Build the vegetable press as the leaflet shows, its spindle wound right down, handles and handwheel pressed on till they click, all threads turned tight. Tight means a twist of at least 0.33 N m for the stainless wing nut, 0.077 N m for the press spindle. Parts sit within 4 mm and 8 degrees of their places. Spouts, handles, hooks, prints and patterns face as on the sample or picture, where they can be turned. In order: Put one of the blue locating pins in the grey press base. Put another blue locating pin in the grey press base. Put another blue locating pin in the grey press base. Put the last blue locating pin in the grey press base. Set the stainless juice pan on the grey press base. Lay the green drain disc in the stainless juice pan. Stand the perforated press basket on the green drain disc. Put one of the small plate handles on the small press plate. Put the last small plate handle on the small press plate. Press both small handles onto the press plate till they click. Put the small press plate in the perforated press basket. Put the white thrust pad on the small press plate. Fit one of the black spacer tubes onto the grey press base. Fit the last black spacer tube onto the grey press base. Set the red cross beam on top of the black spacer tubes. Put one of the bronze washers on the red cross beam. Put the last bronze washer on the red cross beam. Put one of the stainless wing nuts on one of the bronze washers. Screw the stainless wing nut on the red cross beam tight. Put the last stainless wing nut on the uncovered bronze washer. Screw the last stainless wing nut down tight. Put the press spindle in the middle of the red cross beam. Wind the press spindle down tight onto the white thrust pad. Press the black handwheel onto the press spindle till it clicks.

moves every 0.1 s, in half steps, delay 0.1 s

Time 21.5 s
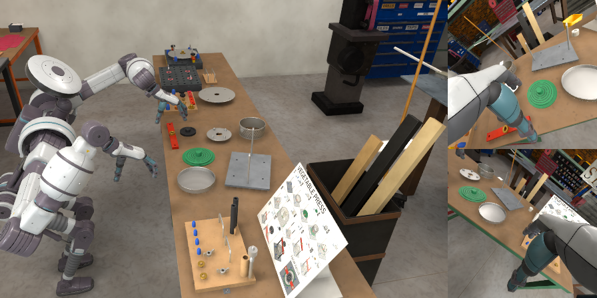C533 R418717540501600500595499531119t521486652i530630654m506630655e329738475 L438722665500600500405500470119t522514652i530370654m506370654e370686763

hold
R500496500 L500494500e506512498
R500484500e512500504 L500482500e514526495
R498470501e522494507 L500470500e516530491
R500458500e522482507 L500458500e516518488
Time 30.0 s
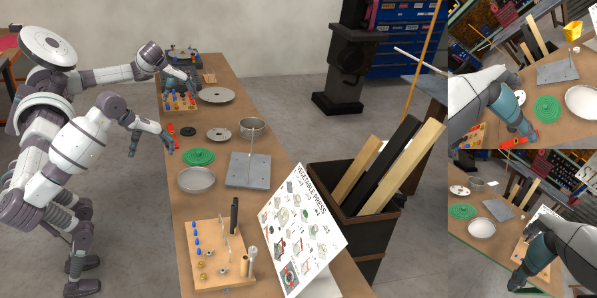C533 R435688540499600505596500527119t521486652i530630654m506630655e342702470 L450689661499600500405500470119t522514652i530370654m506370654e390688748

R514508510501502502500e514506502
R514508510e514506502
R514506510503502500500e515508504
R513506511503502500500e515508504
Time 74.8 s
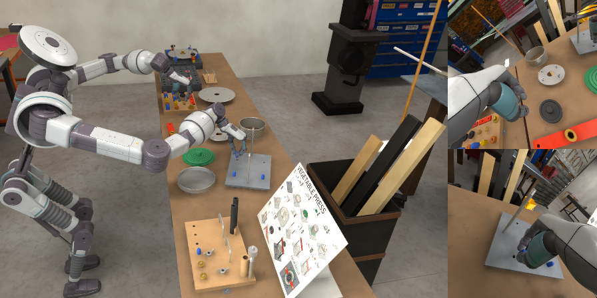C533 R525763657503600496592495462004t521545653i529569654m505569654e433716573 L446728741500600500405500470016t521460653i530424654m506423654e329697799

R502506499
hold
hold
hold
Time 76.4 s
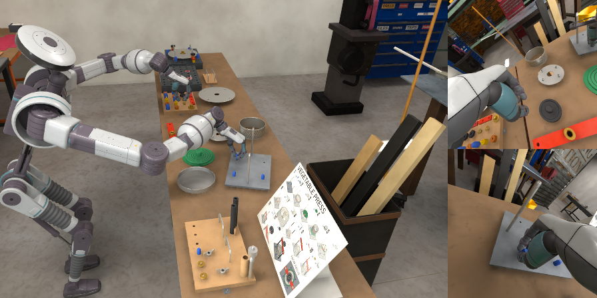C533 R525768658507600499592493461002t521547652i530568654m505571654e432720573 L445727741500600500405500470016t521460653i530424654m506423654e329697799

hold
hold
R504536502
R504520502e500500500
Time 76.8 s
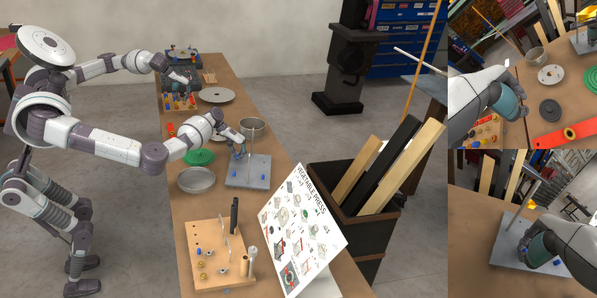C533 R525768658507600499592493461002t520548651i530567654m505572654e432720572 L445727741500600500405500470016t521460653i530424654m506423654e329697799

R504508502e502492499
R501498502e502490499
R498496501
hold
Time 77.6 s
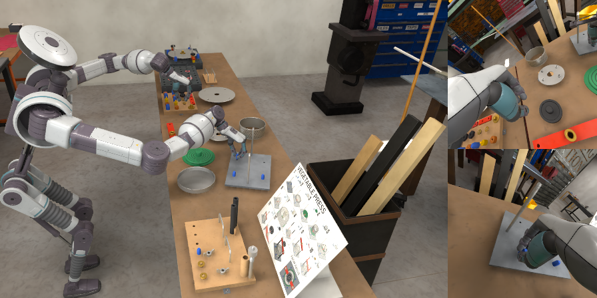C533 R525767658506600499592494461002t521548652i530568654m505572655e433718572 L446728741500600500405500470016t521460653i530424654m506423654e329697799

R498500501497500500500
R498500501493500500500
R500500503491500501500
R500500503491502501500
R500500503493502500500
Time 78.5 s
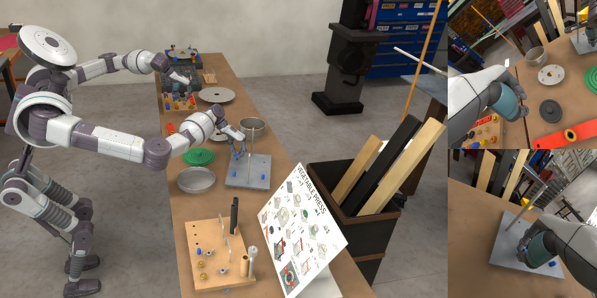C533 R525766658505599488592490461002t521548652i530568654m505572655e433717578 L446728741500600500405500470016t521460653i530424654m506423654e329697799

R500504500
R500510500
R500518500
R500526500
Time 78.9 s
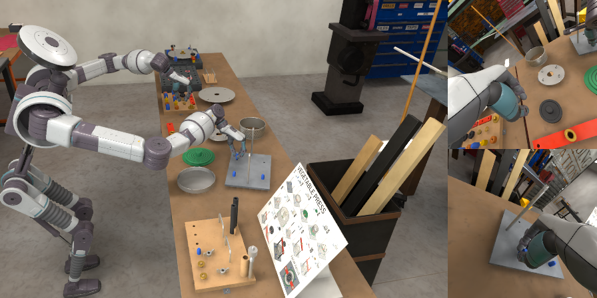C533 R524767658505599487592490461002t521548652i530568654m505572655e433717578 L446728741500600500405500470016t521460653i530424654m506423654e329697799

R500534500t502519493
R500542500
R502540499
R502536499
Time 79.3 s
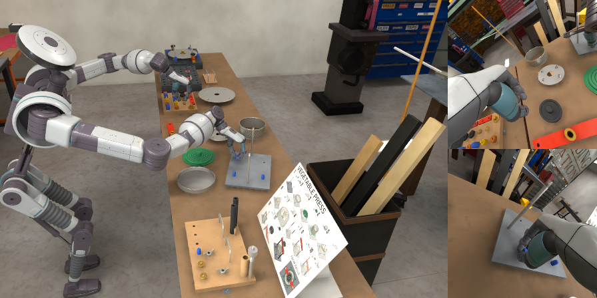C533 R524770658506599487592489461002t520548652i530568654m505572654e433719579 L446727741500600500405500470016t521460653i530424654m506423654e329697799

hold
hold
hold
R500518500t502510497i499493497m501495498e502498496
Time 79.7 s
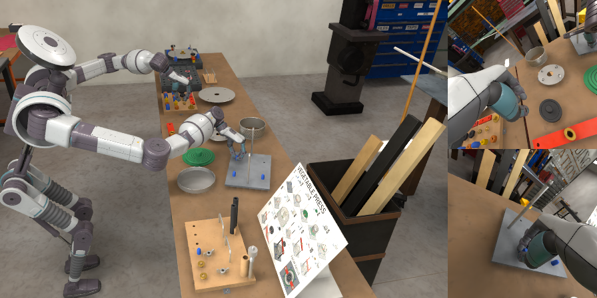C533 R524770658506599487592489461002t520548651i530568654m505572654e433719579 L445727741500600500405500470016t521460653i530424654m506423654e329697799

R500504500t501500500i500500501m500499500
R500500500t500499500i500501500m500500499
Rm500501500
Rt500500499i500501499
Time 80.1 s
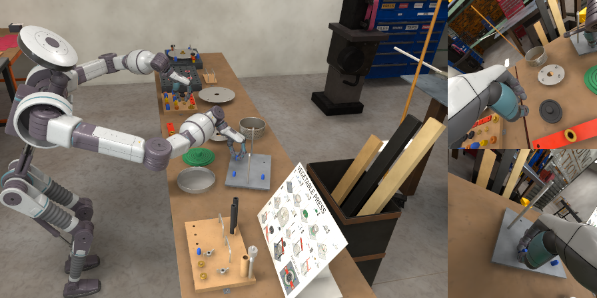C533 R524770658505599487592490461005t520546652i530569655m505574654e434718578 L446728741500600500405500470016t521460653i530424654m506423654e329697800

Rt500499500m500501500
Rt500495500i500505500m500504500
Rt500491501i499510500m501506500
Rt501492501i499512500m501507500
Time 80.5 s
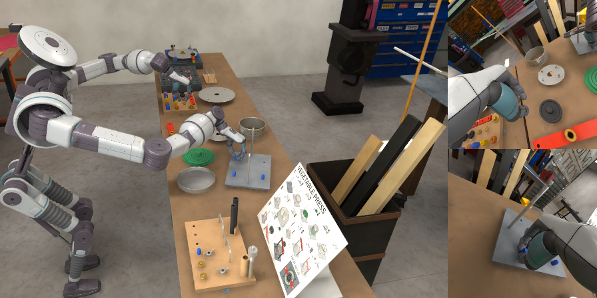C533 R524770659505599487592490462010t520544652i531572654m505577654e433718578 L446728741500600500405500470016t521460653i530424654m506423654e329697799

R500500500t501495501i499508500m501503500
R500496500t501498501i500501500m500499500
R500480500m500498500
R500464500t501498500i500499500m500499500
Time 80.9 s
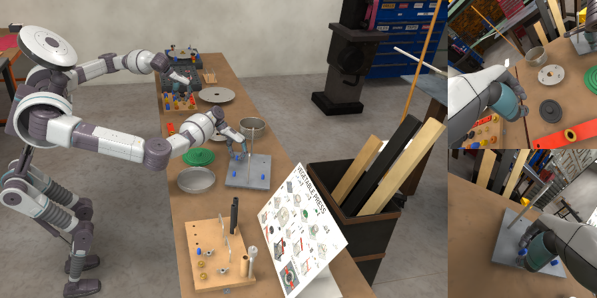C533 R524769658505599487592490461023t521537653i530581654m506580654e433718578 L446728741500600500405500470016t521460653i530424654m506423654e329697799

R500454500
R498454494500498500500t500499500m500501500
R492462471500492500500
R485472444500486500500e492486423
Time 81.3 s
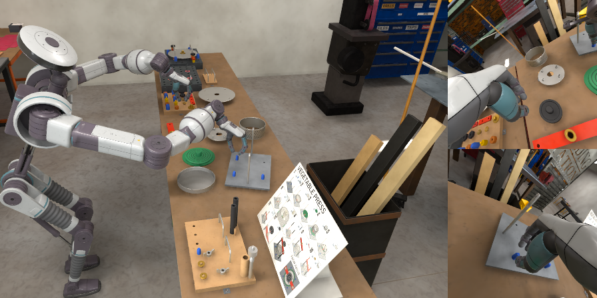C533 R524760658506599487592490463025t521536653i530580654m506580654e434715577 L446728741500600499405500470016t521460653i530424654m506423654e329697799

R477480416501480502500e481488386
R473482399503474500500e468490365
R469490390504470502500e457494356
R469490390502470503500e448494361
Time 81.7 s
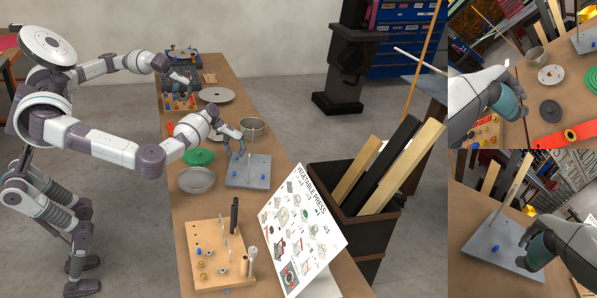C533 R519756640508599489597489478025t521536653i530580654m506581654e431712556 L446728741500600499405500470016t521460653i530424654m506423654e329697799

R467494388502470503500e442490367
R469494390502470503500e436484371
R470496389501470502500e429482379
R470494389504470502500e423478385
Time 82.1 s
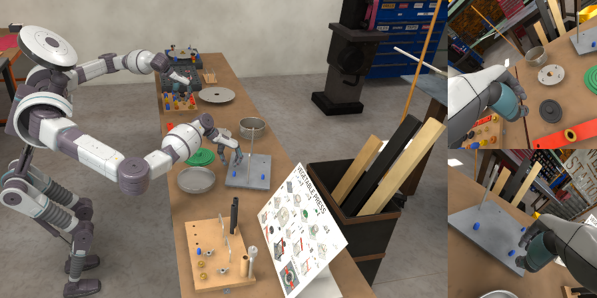C533 R513754617509599491600491500025t521536653i530580654m506581654e420710528 L446728741500600499405500470016t521460653i530424654m506423654e329697800

R469496387504470502500e417476390
R467496388502470503500e417474400
R469496390502470503500e416468410
R470498389502470503500
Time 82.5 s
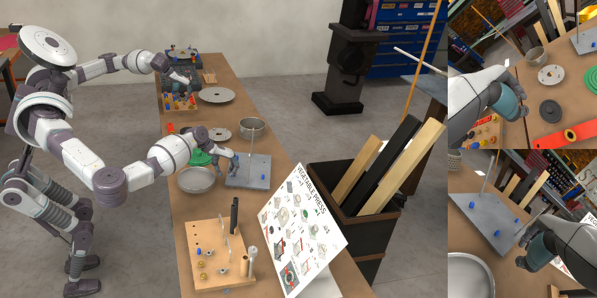C533 R507753595510599494597491521025t521536653i530580654m506581654e404705505 L446728741500600499405500470016t521460653i530424654m506423654e329697799

R470496389504470502500
R470496389504470502500
R470496389502470503500
R470496389502470503500
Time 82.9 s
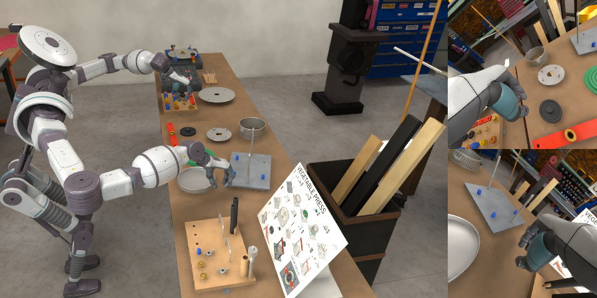C533 R501752572510599497591492541025t521536653i530580654m506581654e387699489 L446728741500600499405500470016t521460653i530424654m506423654e329697800

R470496389502470503500
R470498389502470503500
R470496389501470502500
R472496388501470502500
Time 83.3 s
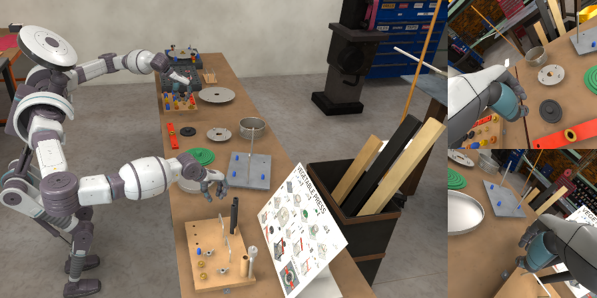C533 R495751549509600500580493560025t521536653i530580654m506581654e372693480 L446728741500600499405500470016t521460653i530424654m506423654e329697800

R472498388502470503500
R470500389501470504500
R471502390501470504500
R471506390500470503500
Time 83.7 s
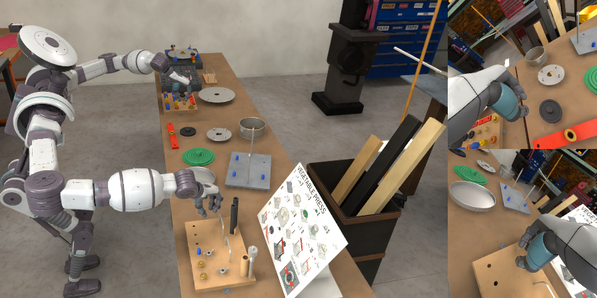C533 R489751526508600502565493576025t521536653i530580654m506581654e363688476 L446728741500600500405500470016t521460653i530424654m506423654e329697800

R471512390500470503500
R473518392500470503500
R474530401501474504500
R477542416501478504500
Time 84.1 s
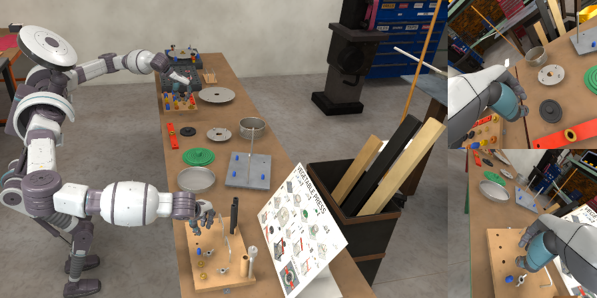C533 R484753504506600504547494588025t521536653i530580654m506581654e361687475 L446728741500600500405500470016t521460653i530424654m506423654e329697799

R486544446500486503500
R494536475498492501500
R497522492
hold
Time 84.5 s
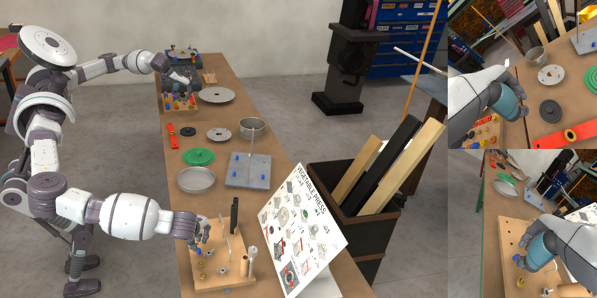C533 R481762494505600505539494592025t521536653i530580654m506581654e364690476 L446728741500600500405500470016t521460653i530424654m506423654e329697799

R500502500
hold
hold
hold
R500516500498500501500
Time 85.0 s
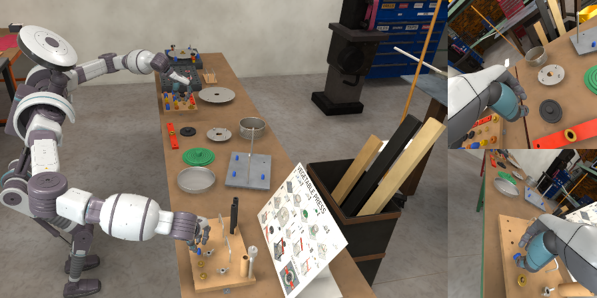C533 R481762494505600504539494592025t521536653i530580654m506581654e364690476 L446728741500600500405500470016t521460653i530424654m506423654e329697799

R500530500
R500536500
R499528498t500501500m500498500
R499518498t500505500i500497500m500495500
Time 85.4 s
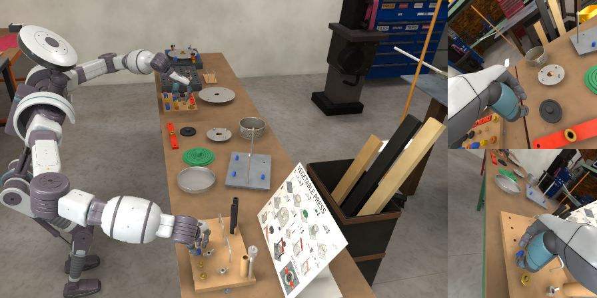C533 R481768494504600504539495592025t521536653i530580654m506581654e365691477 L446728741500600500405500470016t521460653i530424654m506423654e329697799

R500508500
Rt500504500m500495500
Rt500504500i500497500m500495500
Rt500504500i500497500m500495500
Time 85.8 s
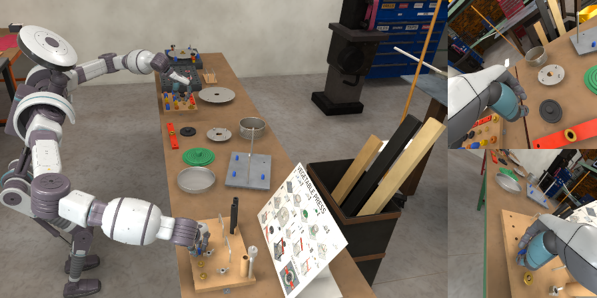C533 R481769494504600504539495592016t521540653i530578654m506575654e365692477 L446728741500600500405500470016t521460653i530424654m506423654e329697799

Ri500497500m500495500
Rt500504500i500497500m500495500
Rt500499500i500497501m500500499
Ri500497501
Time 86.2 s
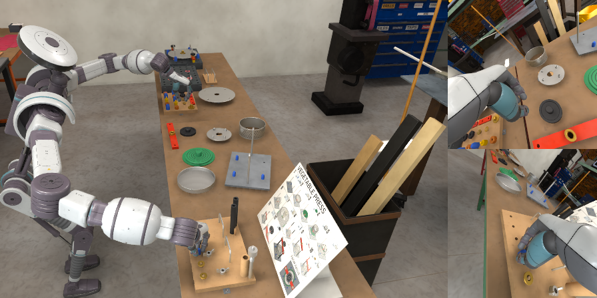C533 R481769494504600504539495592009t522543653i530574654m505570655e365692477 L446728741500600500405500470016t521460653i530424654m506423654e329697799

Ri500496500m500501499
R500498500i500493500
R500484500t500501500i500497500
R500468500t500508498i500495498m500499500
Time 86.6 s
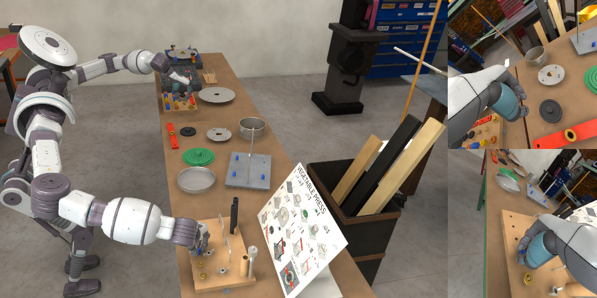C533 R481769494504600504539495592009t522541653i530570656m505572654e365692477 L446728741500600500405500470016t521460653i530424654m506423654e329697799

R500460510500502500500t501513497i500494497m501497499
R497462527500504500500
R493468559500508500500t502512496i500493497m500496498
R490476586500512500500t502513496i499491497m500495498
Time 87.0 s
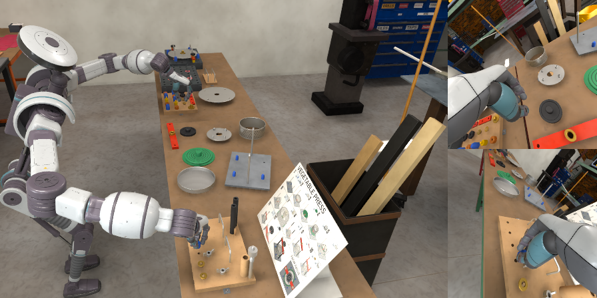C533 R481761497504600503541495591006t521545653i530569655m506572654e363690476 L446728741500600500405500470016t521460653i530424654m506423654e329697799

R488484604500514500500t502516495i499490496
R487488610500516500500t502517494i499488495m501494497
R488492614502516499500t502520493i500487494m501493497
R489494613502516499500t503520492i500486494e490500497 Le502500499
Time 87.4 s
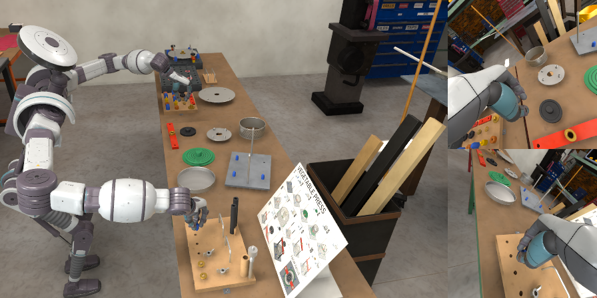C533 R478758519504600502550496586004t522545653i530568654m506571654e358685474 L446728741500600500405500470016t521460653i530424654m506423654e329697799

R497496613503516500500i499487495
R507496617502518499500
R515498614502518499500
R524496610502518499500
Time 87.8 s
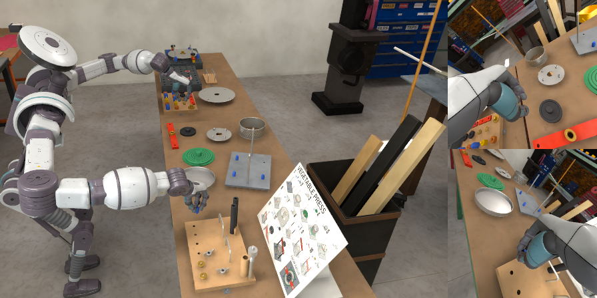C533 R477757543505600502561496579003t522546652i530568654m506571654e359686474 L446728741500600500405500470016t521460653i530424654m506423654e329697799

R533496609502518499500
R539496607502518499500
R547494604502520499500e571530535
R552496601500520500500
